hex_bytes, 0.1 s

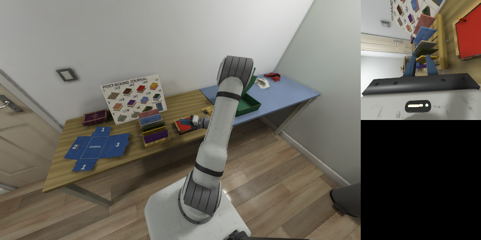R 10 596 549, -90 27 33, 35 92 20, 23. Base. Camera 758, 0 72 69, 100 0 0

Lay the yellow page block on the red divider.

7E67A286579D6AE6DEC9A800800800
